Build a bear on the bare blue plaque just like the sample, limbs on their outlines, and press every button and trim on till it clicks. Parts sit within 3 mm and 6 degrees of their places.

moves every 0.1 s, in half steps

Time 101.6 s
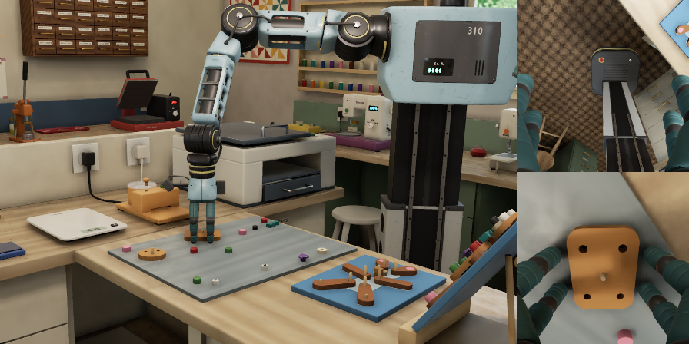C512 R471608591500600500493500600067t519459631i519542631m481542631r481458631e490491631 L643510542500600500400500503112t519566631i519434631m481434631r481566631e713474568

Rt500505500
Rt500505500i500495500m500495500r500505500
Ri500495500m500495500r500505500
Rt500500501i500500501m500495500r500505500
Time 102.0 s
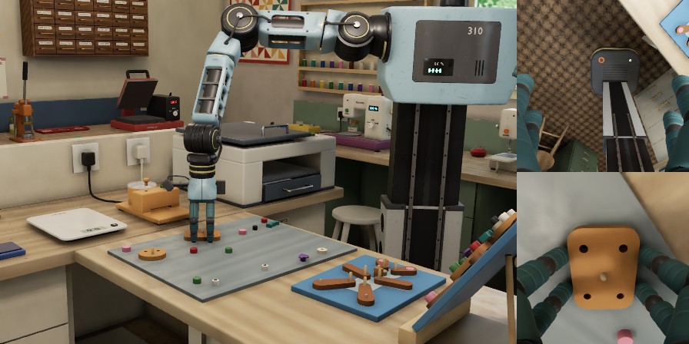C512 R470608591500600500493500600055t519465631i519536631m481537631r481464631e490491631 L643510542500600500400500503112t519566631i519434631m481434631r481566631e713474568

Rm500499500r500504500
Rt500504500i500494500m500495500r500504500
Rt500508499i500487499m500490499r500509499
Rt500509498i500486498m500487498r500511498
R503496501i500488498r500512498
R503480501i500488498
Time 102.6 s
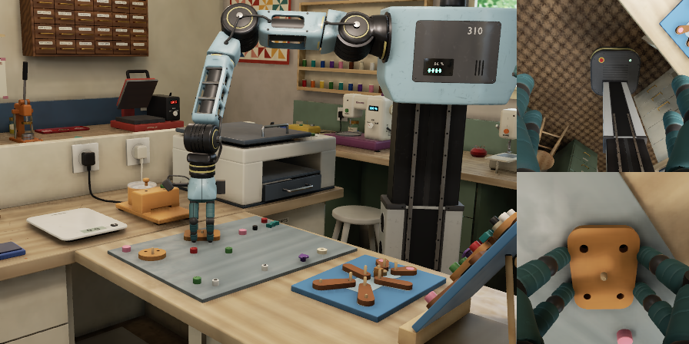C512 R471608591500600500493500600053t519466631i519536631m481535631r481466631e490491631 L643510542500600500400500503112t519566631i519434631m481434631r481566631e713474568

R508458497
R526436482498494501500
R552424462500488500500
R582432439500480500500
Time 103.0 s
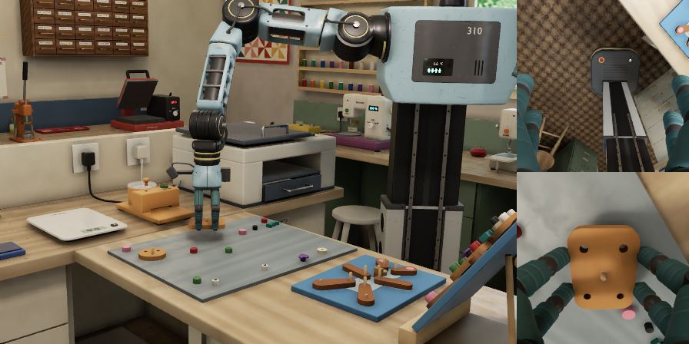C512 R475599587500600500489500599053t519466631i519536631m481535631r481466631e491485633 L643510542500600500400500503112t519566631i519434631m481434631r481566631e713474568

R605446418500474500500
R620466406500470500500
R626480400500468500500
R630488399500466500500
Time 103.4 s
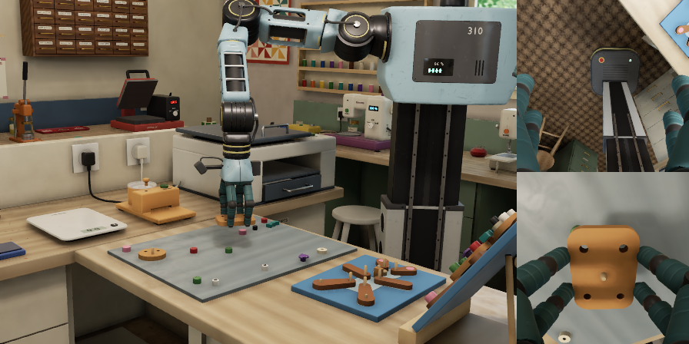C512 R493593572500600501473499596053t519466631i519536631m481535631r481466631e491487631 L643510542500600500400500503112t519566631i519434631m481434631r481566631e713474568

R629494397500466500500
R629496397497466499500
R631498398497466499500
R631498398497466499500
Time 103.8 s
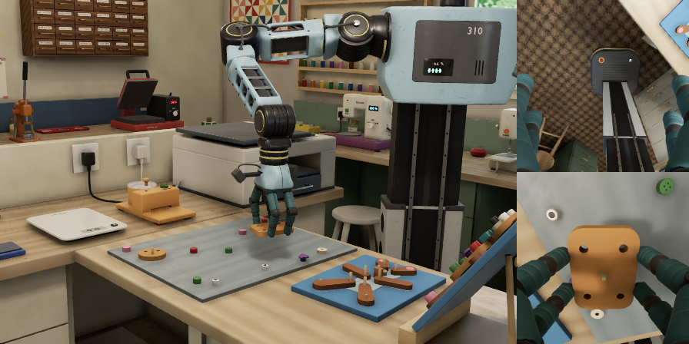C512 R513593555500600500456500590053t519466631i519536631m481535631r481466631e491501621 L643510542500600500400500503112t519566631i519434631m481434631r481566631e713474568

R631500398500466500500e537598402
R631502396500466500500
R631502398498466501500
R628504401498468501500
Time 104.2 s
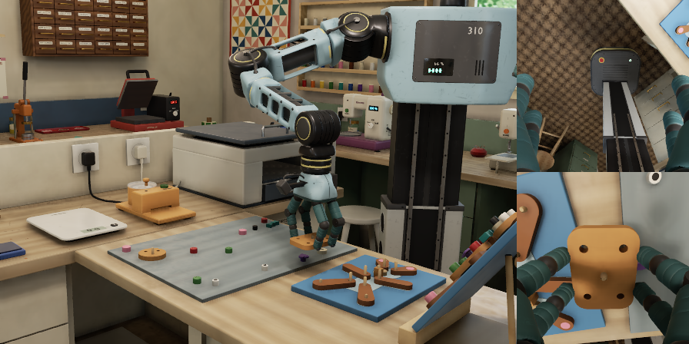C512 R533594538500600501440499580053t519466631i519536631m481535631r481466631e497516605 L643510542500600500400500503112t519566631i519434631m481434631r481566631e713474568

R623506405498470501500
R608512417498474501500
R592516431498478501500
R567520451498484501500
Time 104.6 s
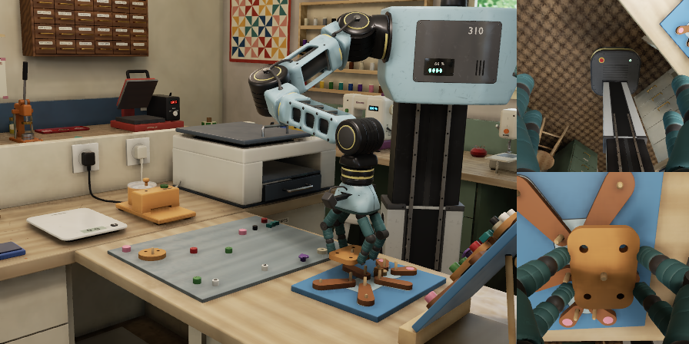C512 R549596525500600501429499571053t519466631i519536631m481535631r481466631e509525590 L643510542500600500400500503112t519566631i519434631m481434631r481566631e713474568

R546520467
R526516482
hold
hold
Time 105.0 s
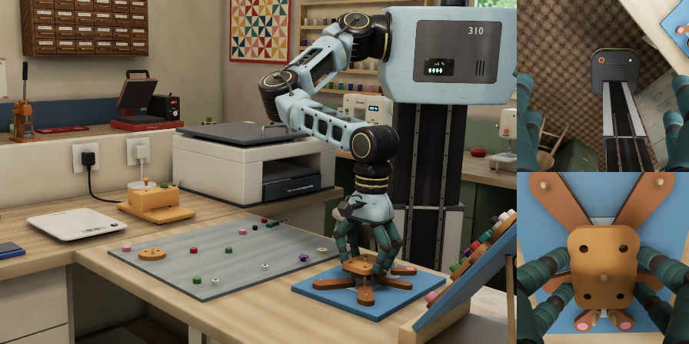C512 R554598521499600501427499569053t519466631i519536631m481535631r481466631e515527585 L643510542500600500400500503112t519566631i519434631m481434631r481566631e713474568

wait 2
R501500504
R501504504499498498500
R501508502
R501512502
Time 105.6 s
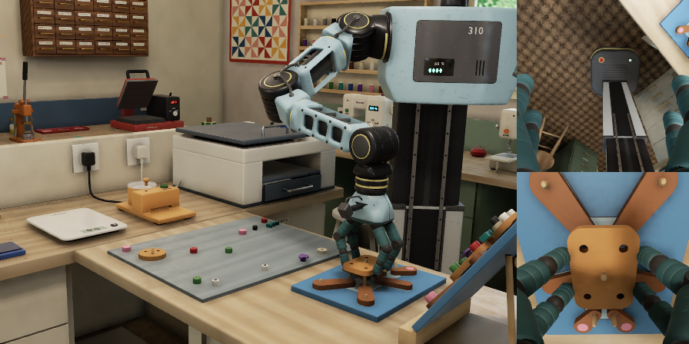C512 R554599521500600500427500568053t519466631i519536631m481535631r481466631e515528585 L643510542500600500400500503112t519566631i519434631m481434631r481566631e713474568

R501512502
R501510502
R498510501
R498510501
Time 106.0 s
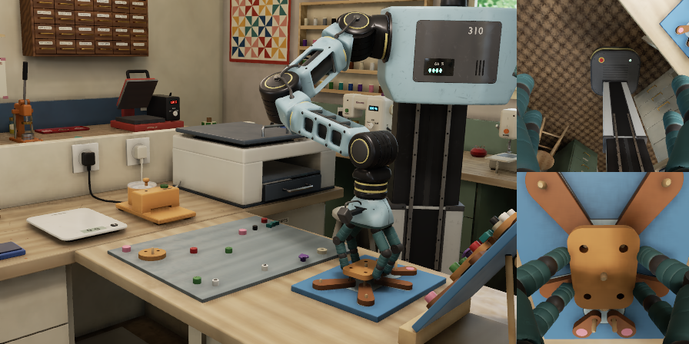C512 R554601521500600500427500568053t519466631i519536631m481535631r481466631e516528585 L643510542500600500400500503112t519566631i519434631m481434631r481566631e713474568

R499512503
R501500502
R500494500
hold
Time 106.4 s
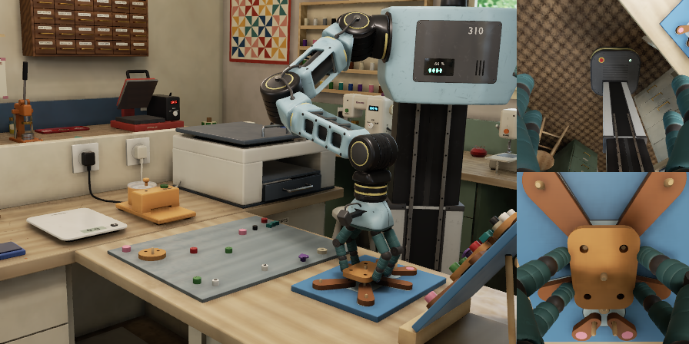C512 R554602521500600500427500568053t519466631i519536631m481535631r481466631e516529585 L643510542500600500400500503112t519566631i519434631m481434631r481566631e713474568

hold
hold
hold
R499498503
R499492503
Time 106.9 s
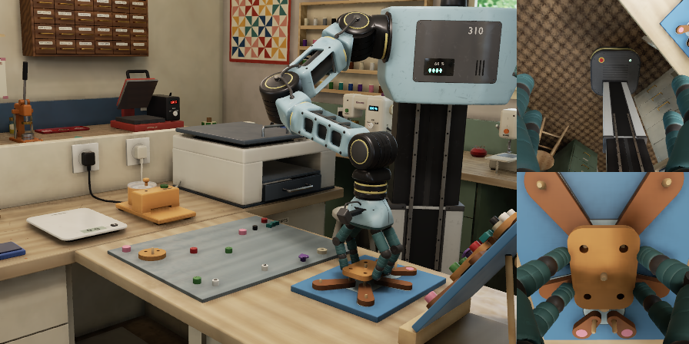C512 R554601521500600500427500568053t519466631i519536631m481535631r481466631e516528585 L643510542500600500400500503112t519566631i519434631m481434631r481566631e713474568

R499484503498500501500
R501480502
R501480504
hold
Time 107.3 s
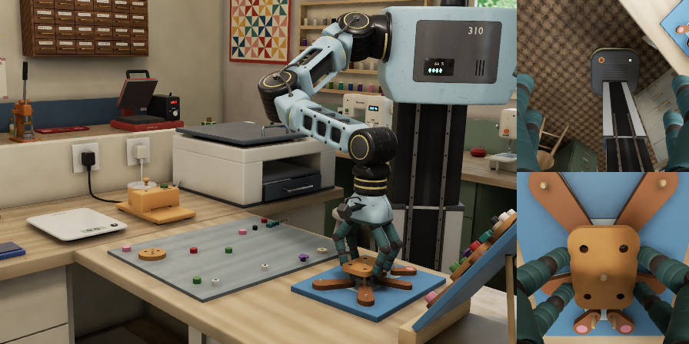C512 R554599521500600499427500568053t519466631i519536631m481535631r481466631e515528586 L643510542500600500400500503112t519566631i519434631m481434631r481566631e713474568

hold
R501496502
hold
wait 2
R501502502
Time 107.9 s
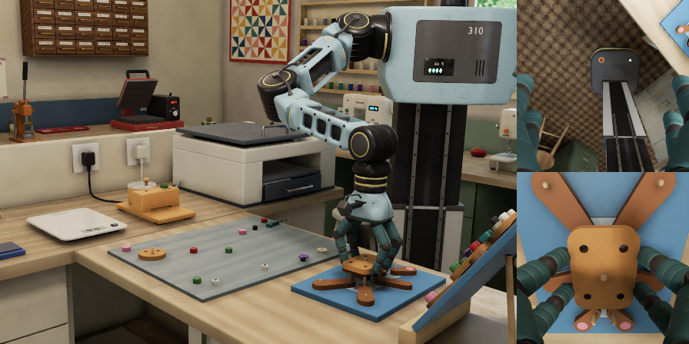C512 R554598521500600499427500568053t519466631i519536631m481535631r481466631e514527586 L643510542500600500400500503112t519566631i519434631m481434631r481566631e713474568

R501504502
R503506501
R501508502
R501510502
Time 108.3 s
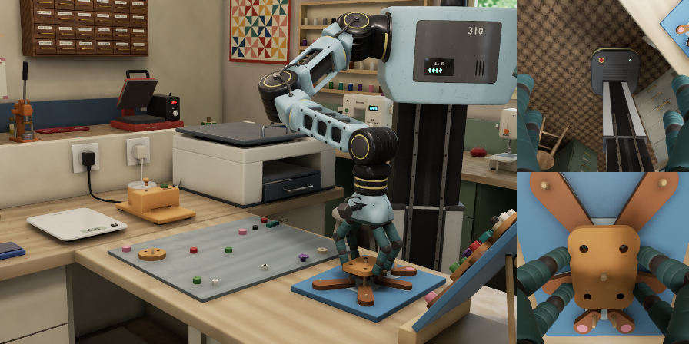C512 R554599521500600500427500568053t519466631i519536631m481535631r481466631e515528586 L643510542500600500400500503112t519566631i519434631m481434631r481566631e713474568

R501512502
R500510500501500502500
R500510500
R500510500
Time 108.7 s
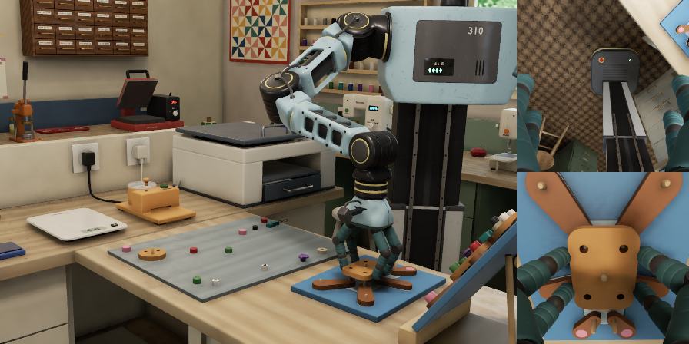C512 R554601521499600500427500568053t519466631i519536631m481536631r481466631e516528585 L643510542500600500400500503112t519566631i519434631m481434631r481566631e713474568

R501512502500500500500
R501500502
R498496501
hold
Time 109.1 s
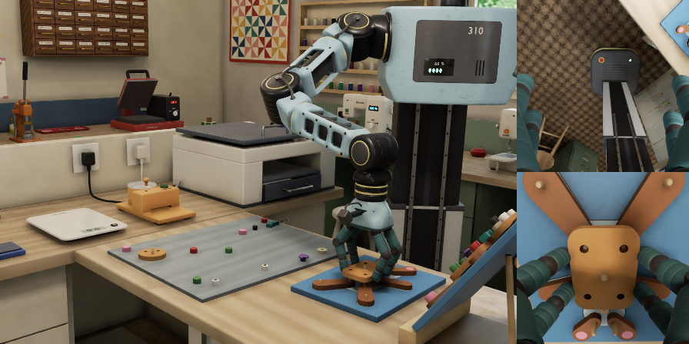C512 R554601521500600500427500568053t519466631i519536631m481536631r481466631e516529585 L643510542500600500400500503112t519566631i519434631m481434631r481566631e713474568

hold
hold
hold
R501496502
R501490502
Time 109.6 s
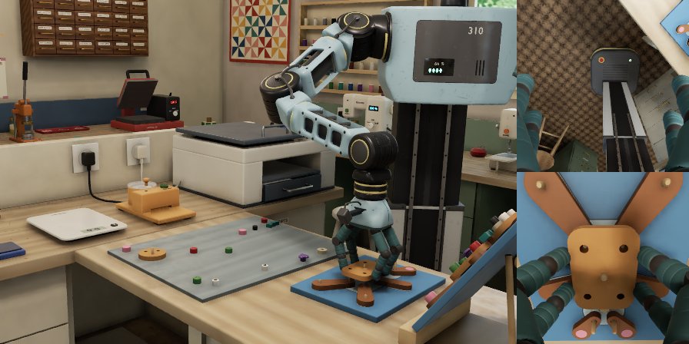C512 R553601521500600500427500568053t519466631i519536631m481536631r481466631e516528585 L643510542500600500400500503112t519566631i519434631m481434631r481566631e713474568

R501484502
R501480504
R501480504
hold
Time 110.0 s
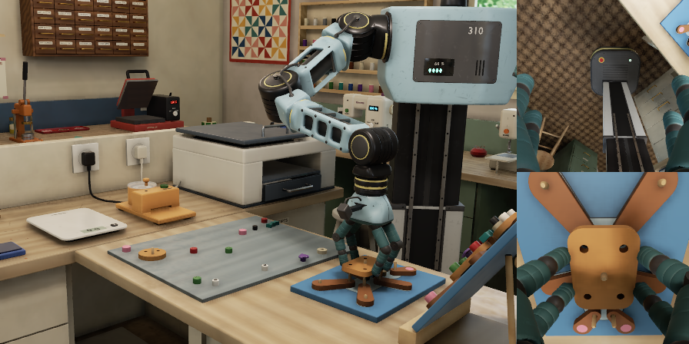C512 R553599521500600500427500568053t519466631i519536631m481536631r481466631e515527585 L643510542500600500400500503112t519566631i519434631m481434631r481566631e713474568

hold
R501496502
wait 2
R501500502
R501502502
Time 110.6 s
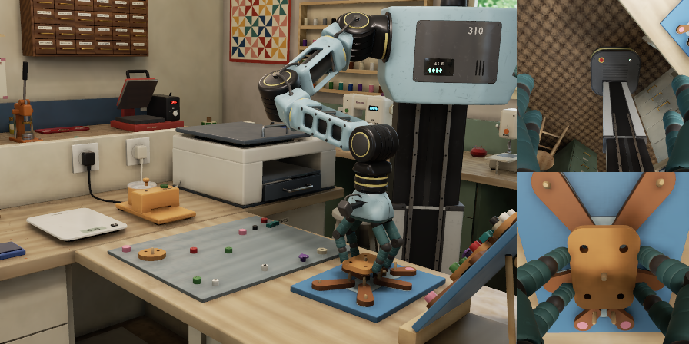C512 R554598521500600500427500568053t519466631i519536631m481536631r481466631e515527585 L643510542500600500400500503112t519566631i519434631m481434631r481566631e713474568

R500506500
R500508500
R501508502
R501510502
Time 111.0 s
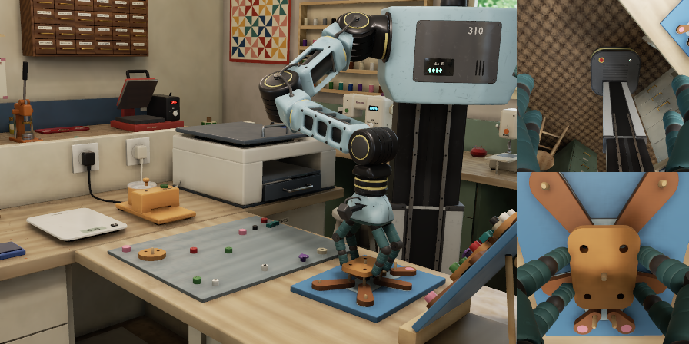C512 R553599520500600500427500568053t519466631i519536631m481536631r481466631e515528585 L643510542500600500400500503112t519566631i519434631m481434631r481566631e713474568

R501510502
R500510500497500499500
R500510500
R498510501
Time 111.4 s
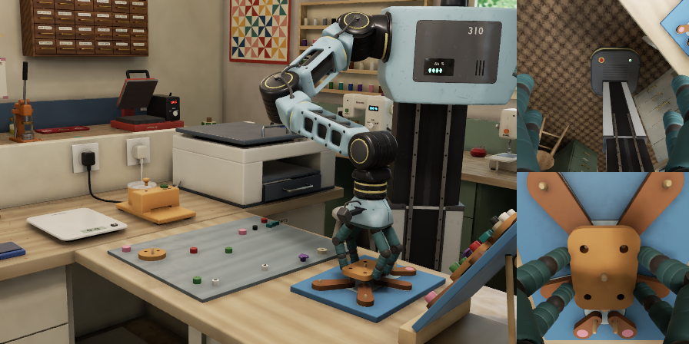C512 R553601520500600499427501568053t519466631i519536631m481536631r481466631e516528585 L643510542500600500400500503112t519566631i519434631m481434631r481566631e713474568

R499512503
R501500502
R500498500
hold
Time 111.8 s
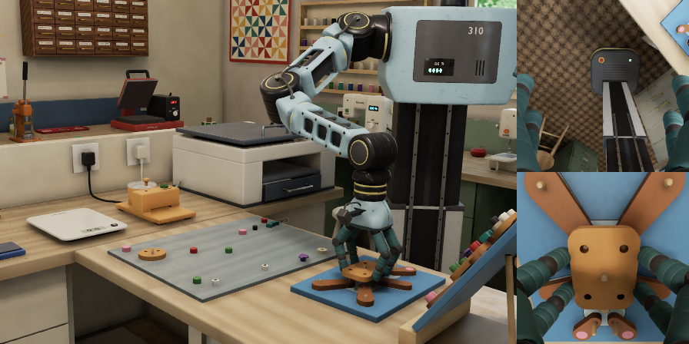C512 R553601520500600499427501568053t519466631i519536631m481536631r481466631e516528585 L643510542500600500400500503112t519566631i519434631m481434631r481566631e713474568

hold
hold
hold
R499498503
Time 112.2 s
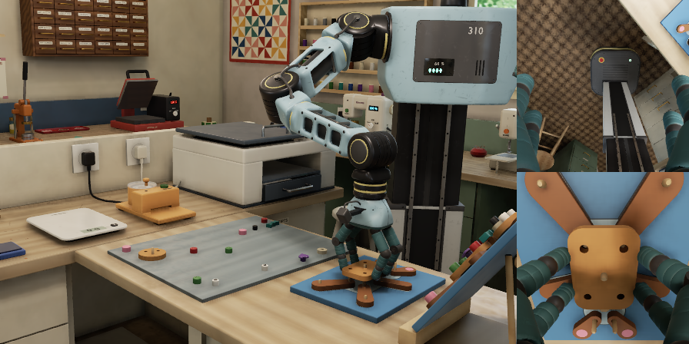C512 R553601520500600499427501568053t519466631i519536631m481536631r481466631e516528585 L643510542500600500400500503112t519566631i519434631m481434631r481566631e713474568

hold
R499500503
R501502502501500502500
R501504502
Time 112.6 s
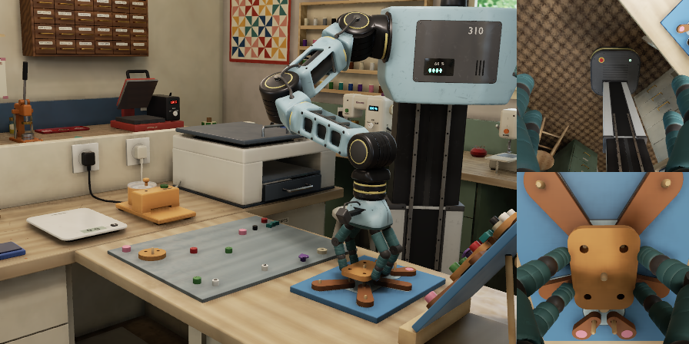C512 R553601520500600499427500568053t519466631i519536631m481536631r481466631e516528585 L643510542500600500400500503112t519566631i519434631m481434631r481566631e713474568

R501508502
R501508502
R501510502
R501510502
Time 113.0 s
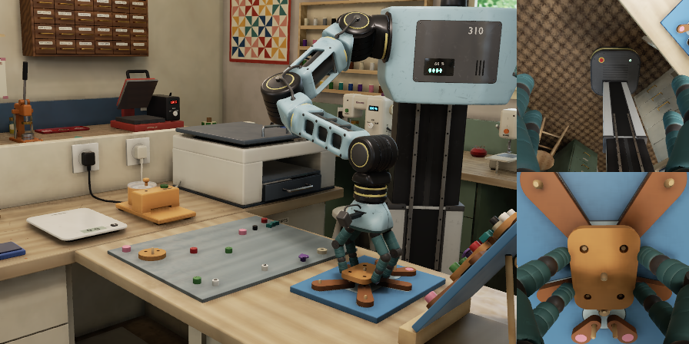C512 R553603520499600500427500568053t519466631i519536631m481536631r481466631e516529585 L643510542500600500400500503112t519566631i519434631m481434631r481566631e713474568

R501510502
R499510503
hold
hold
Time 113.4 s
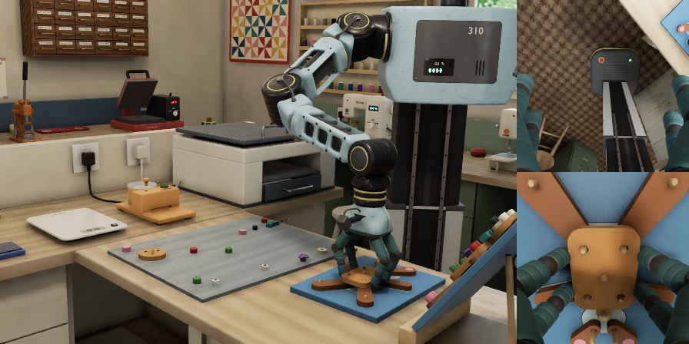C512 R553604520499600500427500568053t519466631i519536631m481536631r481466631e517529585 L643510542500600500400500503112t519566631i519434631m481434631r481566631e713474568

hold
R501500502
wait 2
Rt500505499i500491499m500491499r500507499
Rt500501500i500498500m500498500r500502500
Rt500499500i500501500m500501500r500499500
Rt500497500i500504500m500504500r500497500
Rt500496500i500504500m500504500r500496500
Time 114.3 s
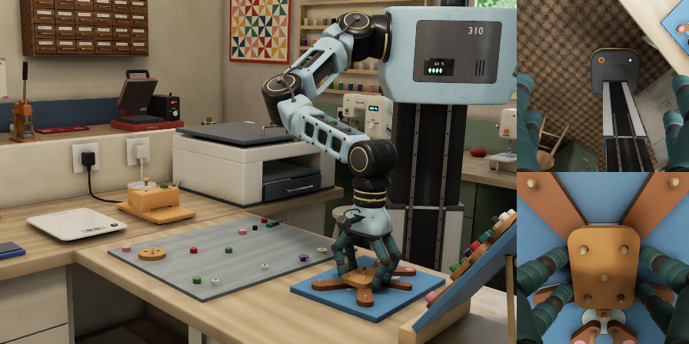C512 R553604520499600499427500568058t519464631i519538631m481538631r481464631e517529585 L643510542500600500400500503112t519566631i519434631m481434631r481566631e713474568

hold
Ri500501500m500501500r500497500
Rt500499500
R501494502
R501476502
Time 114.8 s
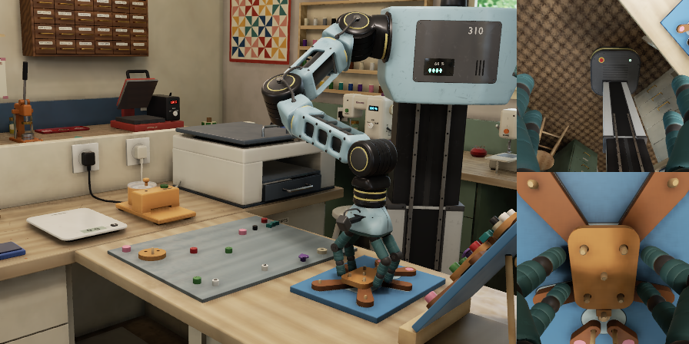C512 R553604520499600499427500568062t519461631i519540631m481540631r481461631e517529585 L643510542500600500400500503112t519566631i519434631m481434631r481566631e713474568

R493454505500498500500
R467434514500492500500
R432424524502482499500
R394432538502472499500
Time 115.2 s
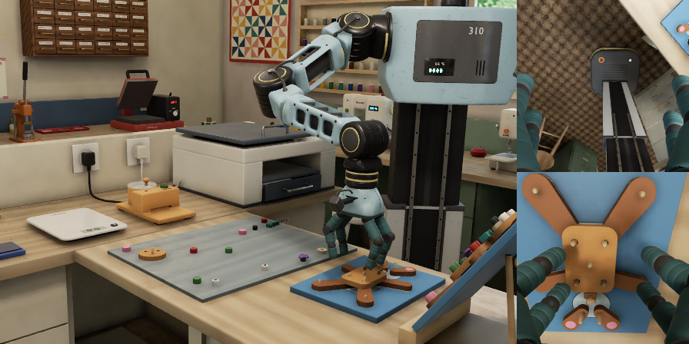C512 R547594522500600499423500564063t519461631i519540631m481540631r481461631e512526587 L643510542500600500400500503112t519566631i519434631m481434631r481566631e713474568

R368450547502464499500
R349468554500460500500
R343480554500458500500
R341488554500456500500
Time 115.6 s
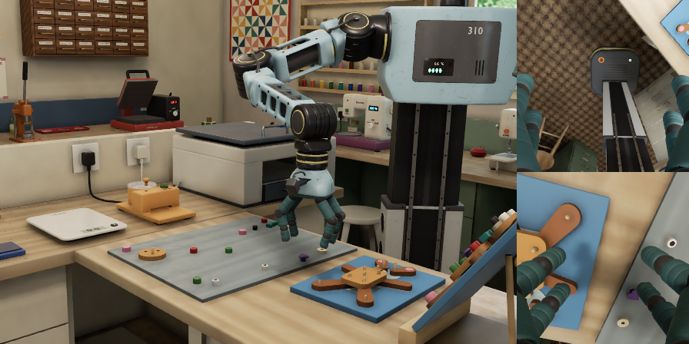C512 R524589530500600499411500546063t519461631i519540631m481540631r481461631e500517599 L643510542500600500400500503112t519566631i519434631m481434631r481566631e713474568

R342492556503456501500
R342492556503456501500
R340492557501456502500
R339492555500456500500
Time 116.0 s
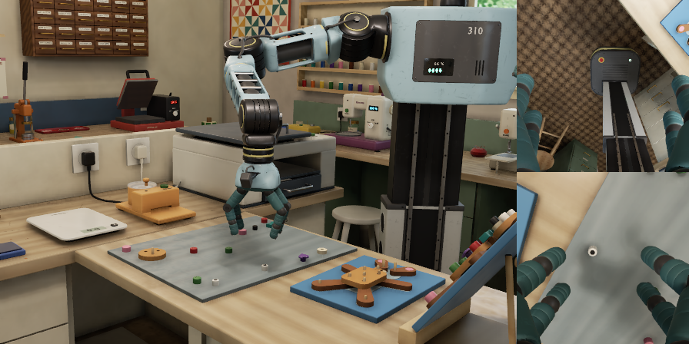C512 R499589539500600500403500523063t519461631i519540631m481540631r481461631e494509610 L643510542500600500400500503112t519566631i519434631m481434631r481566631e713474568

R339492555500456500500
R341490554500456500500
R344486556501456502500
R346484555501456502500
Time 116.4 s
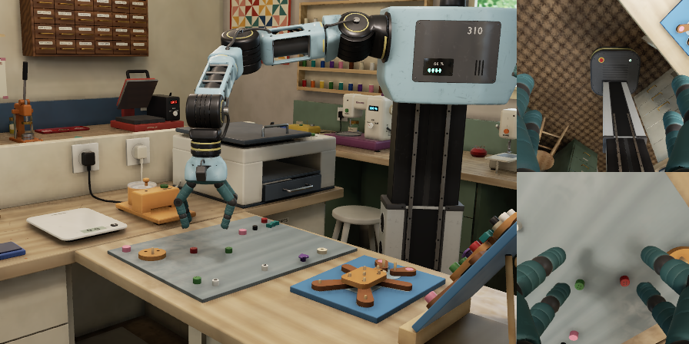C512 R473587548501600500400501499063t519461631i519540631m481540631r481461631e492504616 L643510542500600500400500503112t519566631i519434631m481434631r481566631e713474568

R353482552501460502500
R370482546501464502500
R391484541499472503500
R418488531501480502500
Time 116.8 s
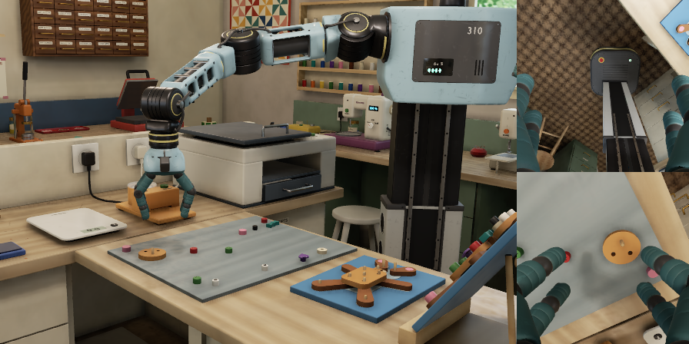C512 R453585555501600500402501481063t519461631i519540631m481540631r481461631e492504616 L643510542500600500400500503112t519566631i519434631m481434631r481566631e713474568

R442490523501486502500
R469494513
hold
hold
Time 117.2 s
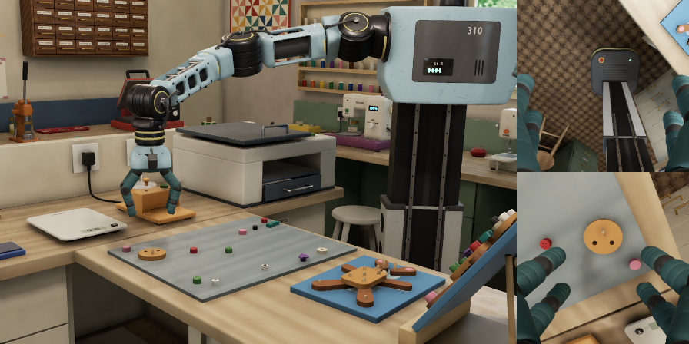C512 R447584557500600501403500476063t519461631i519540631m481540631r481461631e492506614 L643510542500600500400500503112t519566631i519434631m481434631r481566631e713474568

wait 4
R503496503
hold
hold
hold
L503500503
R503508501e501510497 L503510503e497512499
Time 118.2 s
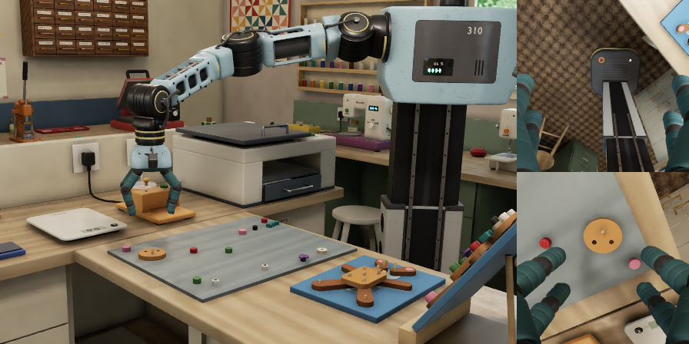C512 R447584557500600501403500476063t519461631i519540631m481540631r481461631e492505615 L643510542500600500400500503112t519566631i519434631m481434631r481566631e713474568

R503526501e501528497 L503528503e497528499
R503546501e501548497 L503548503e497548499
R503560501e501562496 L503562501e499560498
R503568501e502566495 L503568501e499566498
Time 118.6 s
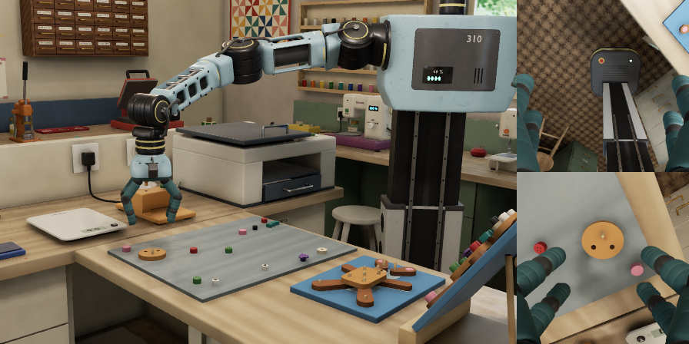C512 R447590557500600501403500476063t519461631i519540631m481540631r481461631e492511614 L643517542500600500400500503112t519566631i519434631m481434631r481566631e713480568

R503564503e501566497 L503566501e499564498
R503552503e500560500 L503554503e497558499
R503532503e501542502 L501534504e497540499
hold
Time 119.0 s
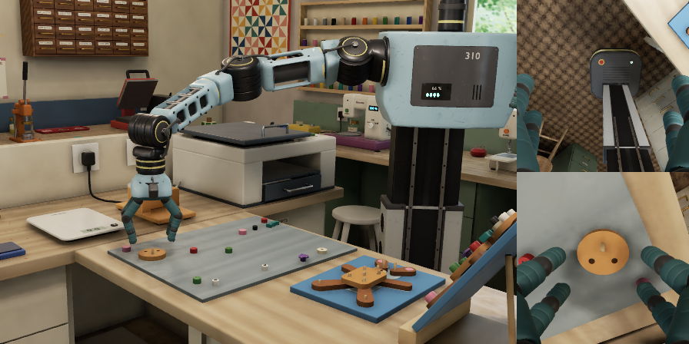C512 R447600557500600501403500476063t519461631i519540631m481540631r481461631e492520615 L643526542500600500400500503112t519566631i519434631m481434631r481566631e713490568

hold
L503502503
hold
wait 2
R503510501t500502500i500498500m500498500r500502500
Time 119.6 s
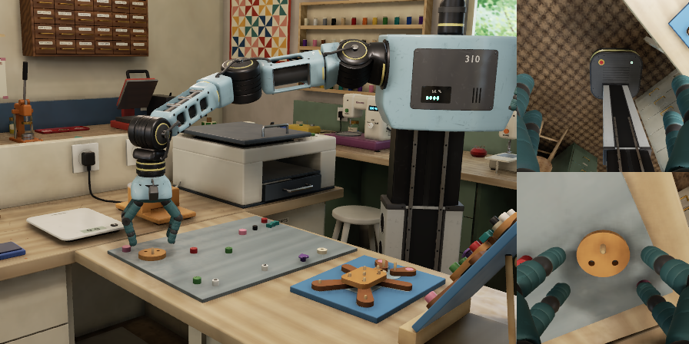C512 R447600557500600501403500476063t519461631i519540631m481540631r481461631e492521615 L643526542500600500400500503112t519566631i519434631m481434631r481566631e713491568

R502522499498498501500t500505500i500493500m500493500r500507500
R504534499t500501500i500497500m500497500r500502500
R503538497i500499500m500499500
R504534499
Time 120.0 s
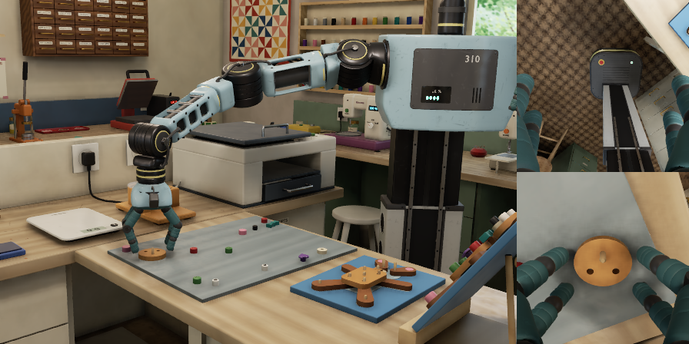C512 R447605557500600500403500475057t519463631i519536631m481536631r481464631e493524613 L643526542500600500400500503112t519566631i519434631m481434631r481566631e713491568

R503526501
hold
hold
hold
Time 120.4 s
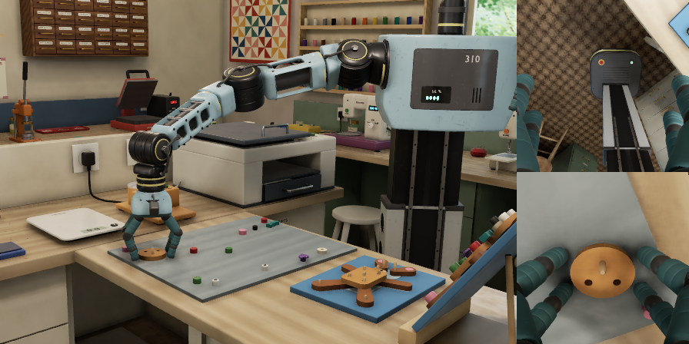C512 R447608556500600500403500476058t519463631i519537631m481537631r481463631e493525612 L643526542500600500400500503112t519566631i519434631m481434631r481566631e713491568

hold
hold
Rt500512500i500488500m500488500r500511500
Rt500503500i500495500m500495500r500505500
Rt500506500i500489499m500490499r500511499
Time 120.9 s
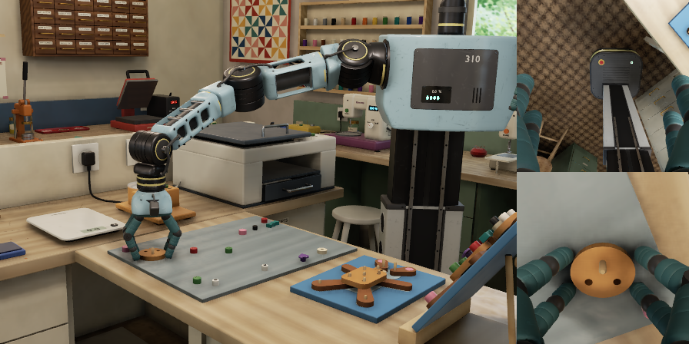C512 R447608556500600500403500476048t519469631i519533631m481532631r481468631e493526612 L643527542500600500400500503112t519566631i519434631m481434631r481566631e713491568

R503500501t500508498i500486497m500487497r500514497
hold
Rt500508499i500489498r500511498
Ri500489498
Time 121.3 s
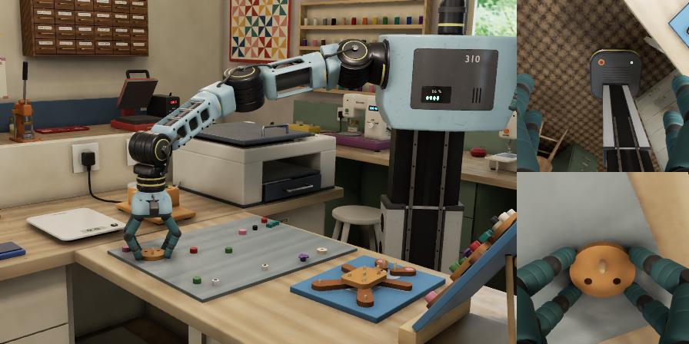C512 R447608556500600500403500476043t519470630i519529631m481527630r481472630e494526611 L643527542500600500400500503112t519566631i519434631m481434631r481566631e713491568

hold
hold
R503478501
R509458501500502500500
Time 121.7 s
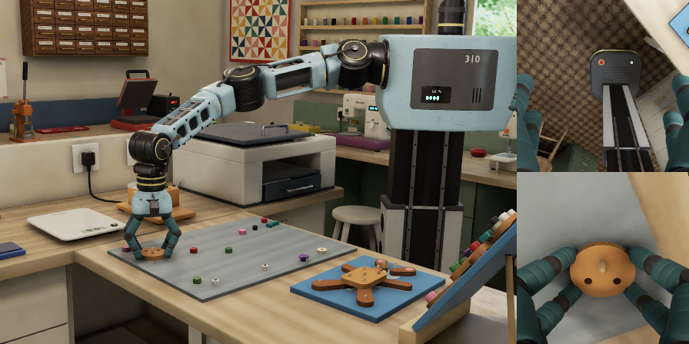C512 R447607556500600500403500475043t519470631i519529631m481527630r481473630e493525612 L643527542500600500400500503112t519566631i519434631m481434631r481566631e713491568

R533434497500508500500
R566422494500516500500
R604428488500524500500
R634444484499530498500
